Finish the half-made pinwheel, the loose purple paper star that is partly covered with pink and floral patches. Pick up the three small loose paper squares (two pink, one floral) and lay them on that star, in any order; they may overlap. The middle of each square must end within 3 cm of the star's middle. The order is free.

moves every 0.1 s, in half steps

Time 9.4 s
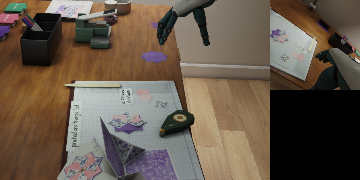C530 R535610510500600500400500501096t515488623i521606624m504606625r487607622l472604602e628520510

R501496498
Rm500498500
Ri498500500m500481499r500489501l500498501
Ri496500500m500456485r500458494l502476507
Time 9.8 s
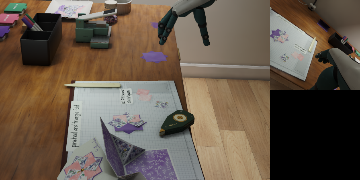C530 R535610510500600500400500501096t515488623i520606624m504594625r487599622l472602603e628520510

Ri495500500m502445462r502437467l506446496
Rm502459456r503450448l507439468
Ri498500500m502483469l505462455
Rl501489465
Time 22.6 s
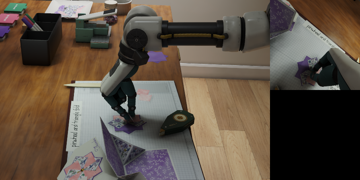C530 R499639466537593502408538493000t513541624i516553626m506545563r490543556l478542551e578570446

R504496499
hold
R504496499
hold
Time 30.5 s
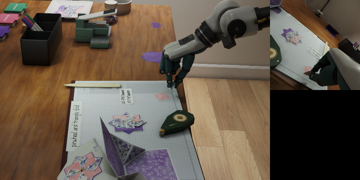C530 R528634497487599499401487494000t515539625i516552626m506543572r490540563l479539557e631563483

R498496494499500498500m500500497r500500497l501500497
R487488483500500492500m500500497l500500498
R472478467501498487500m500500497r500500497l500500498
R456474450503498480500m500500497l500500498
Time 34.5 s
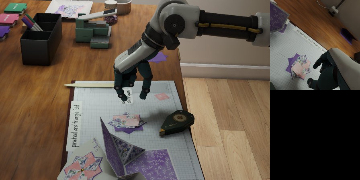C530 R504630476508600501401508493016t515525624i515569625m506543574r490540566l478539560e598575456

R568498591498500528500
R567510589498500528500
R564522584497500526500
R551528568499500519500
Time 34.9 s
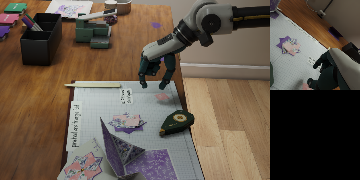C530 R517634494490599499401489493016t515525624i515569625m506543574r490540566l478539560e618569475

R531528541501502510500
R509520516
R501510502500500500500
hold
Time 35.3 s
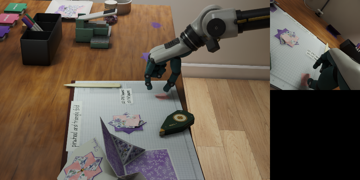C530 R519637498487599499401486493016t515525624i515569625m506543574r490540566l478539560e621567478

hold
hold
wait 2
R499498496
hold
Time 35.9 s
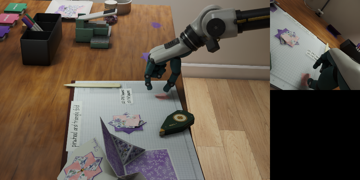C530 R519637498487599499401487493016t515525624i515569625m506543574r490540566l478539560e621567478

hold
hold
R499500498t500498500i500501500
R499502498
R499504496i500501500
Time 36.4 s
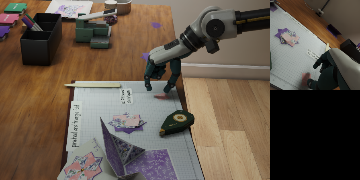C530 R519638498487599499401487493018t515524624i515570625m506543574r490540566l478539560e621568478

R499504496
R499504498
R499504498
R499506498
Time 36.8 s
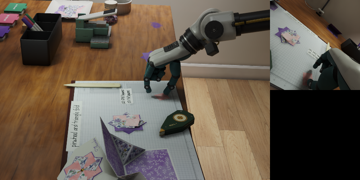C530 R519640498487599499401487493018t515523624i515570625m506543574r490540566l478539560e620568477

R501506498
R508504498
R516500497
R527500500
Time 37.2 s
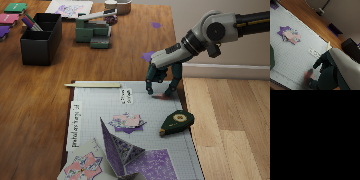C530 R520641498487599499401487493017t515525624i515570625m506543574r490540566l478539560e621568477

R534500501
R532500501t500497501
R523498500
R514494498t500496501
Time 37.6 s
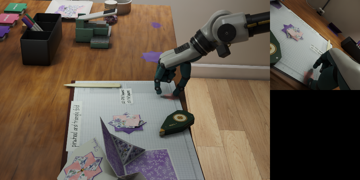C530 R526641498487599499401487493017t515525624i515570625m506543574r490540566l478539560e626566479

R507492496
R510494493
R514498492t500501500
R512504492
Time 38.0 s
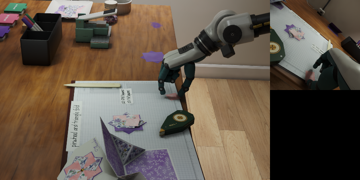C530 R528640497487599499401487493019t515522625i515570625m506543574r490540566l478539560e629565480

R505506494
hold
hold
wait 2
R502498499500502500500t500506500i500495500
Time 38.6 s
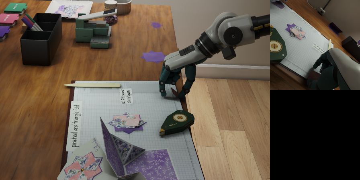C530 R529641497487599499401487493019t515523625i515570625m506543574r490540566l478539560e629566479

R506498498
R508498498t500506500i500495500
R506498498t500500499i500495500
R504498499i500495500
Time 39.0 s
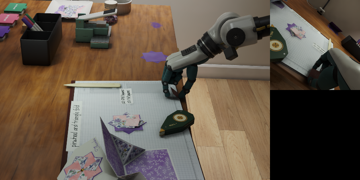C530 R530641497487599499401487494011t515528625i515564626m506543574r490540566l478539560e631565479

R506498498t500498500i500495500
R506498498i501494500
R506498498i501494500
R508498500i501494500
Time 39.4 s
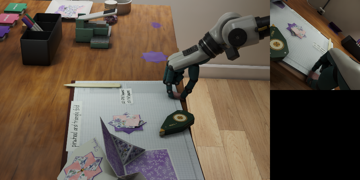C530 R531641497487599499401487494011t515525625i516559626m506543574r490540566l478539560e632565480

R508496500i501493500
R506494498i501493499
R501492498i501493499
R501490498i500494499
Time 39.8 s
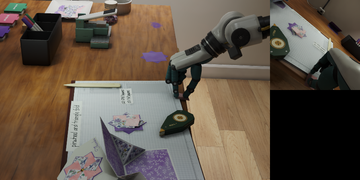C530 R532641497487599499401487494006t515526625i517551625m506543574r490540566l478539560e633564481

R499486498t500507499r500500499
R495480497t500507500r499500500
R489474497t500507500i499504501r499500500
R480470495t500505500r500500501
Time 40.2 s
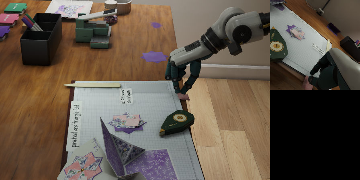C530 R532638497487599499401487494000t515532624i517548624m506544574r490540566l478539560e634563482

R474470497t500506500r501500500
R480480497t500506500
R491490496t500505500
Rt500506500
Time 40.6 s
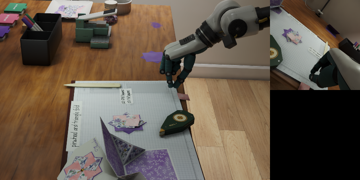C530 R528634497487599499401487494000t515538625i517552625m506544574r491540566l478539560e632562483

Rt500504498i500497499
R501498498t501505498i501495499m500500499r500500499l501500499
R502500501t500500499i500499500
R503500503t500492500i499509500m499500500
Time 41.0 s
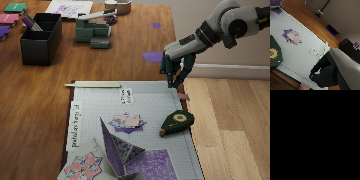C530 R528634497487599499401487494000t515540624i517552626m506544573r491540565l479539559e632562483

R504504505t500486500i498517500m500500501r499500501l500500501
R504506507
R504510507r500500501
R504512505
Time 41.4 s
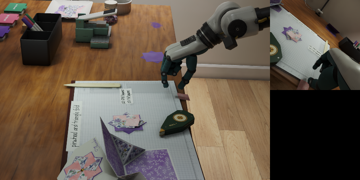C530 R529636499487599499401487494014t515526624i515567626m506544574r490540566l479539560e631562483

R502514501
R500512500502498499500
R500508500
R499504498
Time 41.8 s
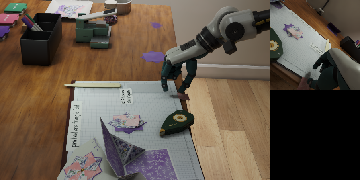C530 R529639499487599499401487493015t515526624i515568626m506544574r490540566l479539560e630563482

hold
hold
hold
R499500498
R499504498
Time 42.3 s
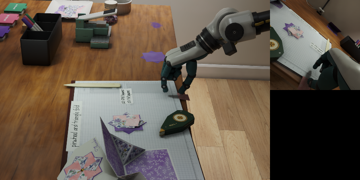C530 R529640499487599500401487493015t515526624i515568626m506544574r490540566l479539560e630564482

R498506499498502501500
R495506497
R495502497500500500500
R495498497
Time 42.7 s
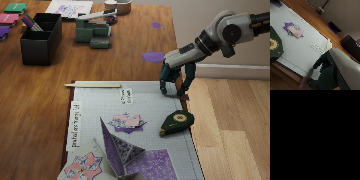C530 R529641499487599499401487493015t515525624i515568626m506544574r490540566l479539560e629565481

R493496498
R489496497
R484496496
R482496497
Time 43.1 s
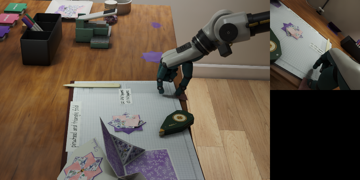C530 R526641499487599499401487493018t515523625i515568626m506544574r490540566l479539560e627565480

R482498497
R484500496t501503500
R487500498
R493498496t501506500
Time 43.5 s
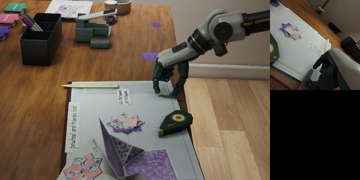C530 R524640499487599499401487493020t515521625i515568626m506544574r490540566l479539560e624566479

R495496497t501507499
R497492497t501508499
R503488497t502507499
R512486499t500501500
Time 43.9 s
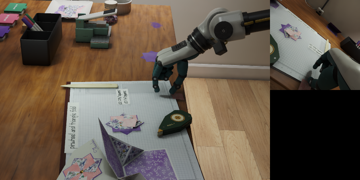C530 R524639499487599499401487493012t516529624i515568626m506544574r490540566l479539560e625566479

R521488500t500498500
R523492500t499497500
R516496499t500498500
R506496498
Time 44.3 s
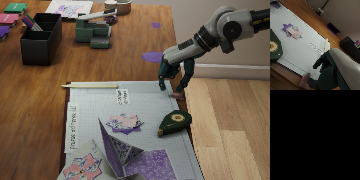C530 R528638499487599499401487493015t515526624i515568626m506544574r490540566l479539560e629564482

hold
hold
R499498498
R504500499501498502500
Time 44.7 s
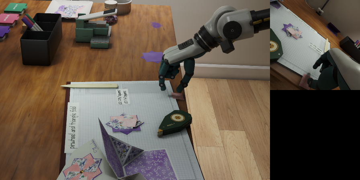C530 R528638499487599499401487493015t515526624i515568626m506544574r490540566l479539560e629564482

R510502499500496506500
R513502501498496509500
R512502499498496509500
R510504499500496506500
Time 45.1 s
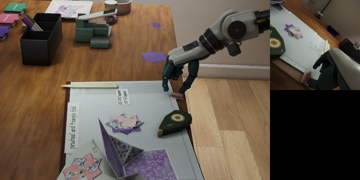C530 R530640500481598498402481490015t515526624i515568626m506544574r490540566l479539560e631562483

R504504499
R499502498
R499502496
R499504496
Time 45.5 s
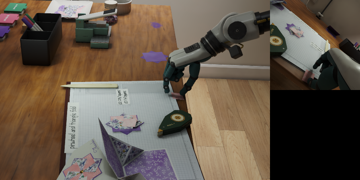C530 R531641500480598498403480490015t515526624i515568626m506544574r490540566l479539560e632562483

R499504496
R499502498
R499496498
R499496498
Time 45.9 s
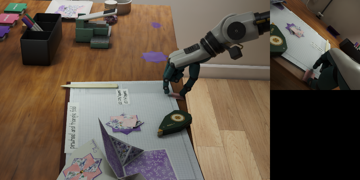C530 R530641500480598498403480490015t515526624i515568626m506544574r490540566l479539560e631563483

hold
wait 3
R501498498
hold
R504498499
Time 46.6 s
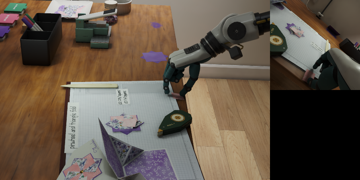C530 R531641500480598498403480490015t515526624i515568626m506544574r490540566l479539560e631562483

R506498498
R506498498
Rt499498500
hold
hold
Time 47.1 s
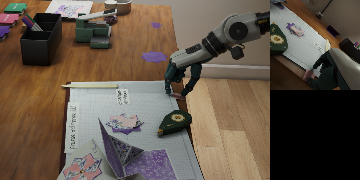C530 R532641500480598498403480490015t515526624i515568626m506544574r490540566l479539560e632562483

R497498497
R493498496
R489498497t500498501
R486498496501502502500
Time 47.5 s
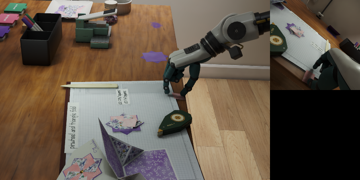C530 R530641500481598498402480490017t515524625i515568626m506544574r490540566l479539560e631562483

hold
Rt500501500
R497500497500500500500
Rt500502500
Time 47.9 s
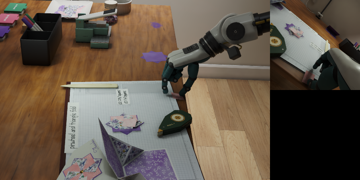C530 R529641500480598498402480490018t514523625i515568626m506544574r490540566l479539560e631563482

Rt500503500
hold
R493500498t501502500
R489500497
R486500496501500498500
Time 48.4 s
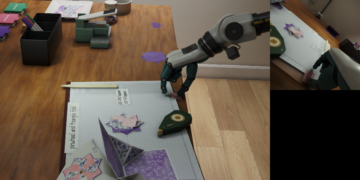C530 R529641500480598498402480490015t515525625i515568626m506544574r490540566l479539560e630564482

R484500496500500494500t500501499
R484500496502500491500
R488500495502500491500t500501499
R493498496500500494500
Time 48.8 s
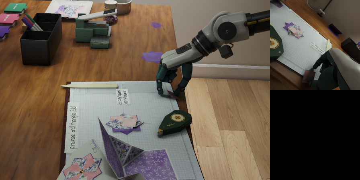C530 R526642499486599499402486490015t515525624i515568626m506544574r490540566l479539560e626565480

Rt501501500
hold
R499498498
hold
R498498499
R495498497
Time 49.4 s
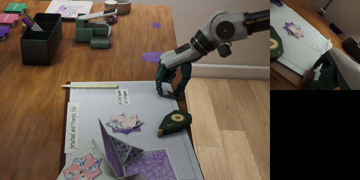C530 R526641499487599498401487490016t515525624i515568626m506544574r490540566l479539560e626565480

hold
hold
hold
R501500498t500505500i500494500
R506500498
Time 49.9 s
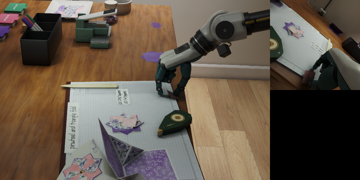C530 R526641499487599499401487490014t515526624i515566626m506544574r490540566l479539560e625565480

R508500498i501493500
R506500498t500505500i501493500
R506500498t500504500i501493500
R506500498t500504500i500493500
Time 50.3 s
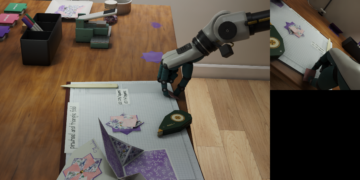C530 R527642499487599499401487490004t515531624i516557626m506544574r490540566l479539560e627565481

R506500498t500504500i501493499
R508498498t500504500i501493499
R508496498t500505500i501493498
R506492498502498499500t500505500
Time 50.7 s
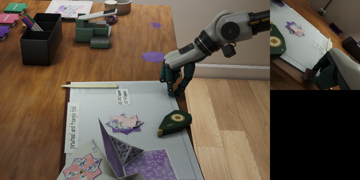C530 R529641499487599498401487490000t515535625i517550625m506544574r490540566l479539560e628564481

R502488499t500505500i501496499
R499486498t500506500
R495482497t500507499
R489474497t500508499
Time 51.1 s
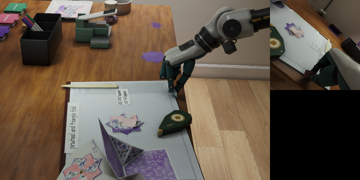C530 R528639500487599499401487489000t515537625i517551626m506544574r490540566l479539560e629563483

R480470495t500506498i500497499
R474470495t501510497i501492498m500500498r500500498l500501499
R480480495t501514495i502488495m500500497r500500497l501500497
Rt501516495i502487495m500500497l501500497
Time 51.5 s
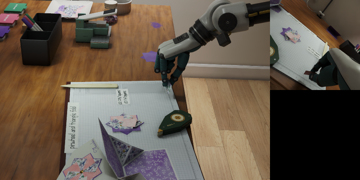C530 R524634499487599499401487489000t515539625i517552626m506544572r490540564l479539558e627563483

Rm500500497r500500497l501500497
Rm500500497r500500497l501500497
Rm500500497r500500497
R498494494m500500497r500500497l500500498
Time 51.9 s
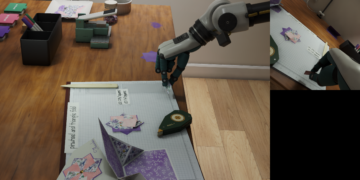C530 R525634499487599499401487489000t515539625i516552626m506544568r491540561l480539555e627563483

R487488483500500494500m500500497r500500497l500500498
R474478466501500487500m500500497l500500498
R458474450502502479500m500500497r499501498l500501498
R448474436503502474500m500500497
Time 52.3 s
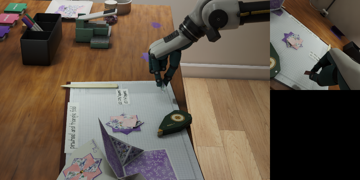C530 R519631492498600500401498490000t515539625i516552626m507544565r490540558l479540552e622566479

R439478426504500470500m500501498
R433486421503500468500r500501499l500501499
R430496416503500468500m500501499
R435510419503500468500r500501499l500501499
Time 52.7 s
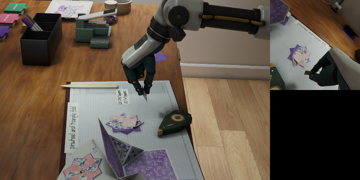C530 R506629476520598502402520490000t515539625i516552626m506545563r490541557l478541551e600574461

R445524431504500470500r500501499
R457532446503500474500r500502499
R475534465503500482500
R491528482503500489500
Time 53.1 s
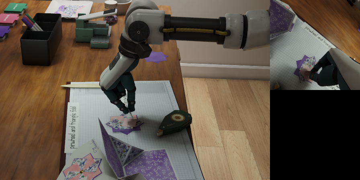C530 R499636466536593503407536491000t515539625i516552626m506545563r490543556l478541551e580570447

R500518494
R499508498
hold
hold
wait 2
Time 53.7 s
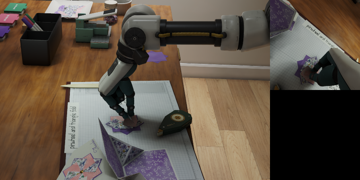C530 R498638466537593504408537491000t515539625i516552626m506545563r490543556l478541551e577569445

R504496499
hold
R504496499
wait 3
Rt501510496i502490496m500500501r500500501l500500501
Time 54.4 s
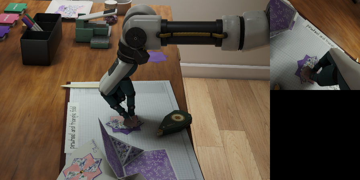C530 R499638466537593504408537491000t515539625i516552626m506545563r490543556l478541551e578569446

R499496498t501494499i500507500m500499505r500499502l500500503
R496494499499500502500t500477500i498525501m500501507r500498505l501498507
R491492498500500506500t500471500i498532500m500499509r500498508l500498504
R487488498499500511500t500476500l500499502
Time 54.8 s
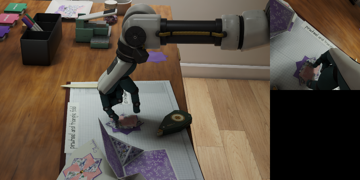C530 R497638466534594503407535491030t515516625i515578626m507544571r490541563l478539556e577569446

R486486494498500515500r500499505l500500502
R486482496497500520500m500500502
R489476497498500521500
R498460501499500519500l500500502
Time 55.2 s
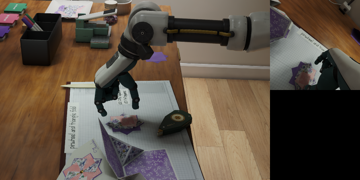C530 R494634466521598502403522490040t515509625i515585626m507544574r490540566l478540558e581571447

R509448504499500513500
R524434512499500511500l501500501
R539426520498500513500
R554426528498500515500
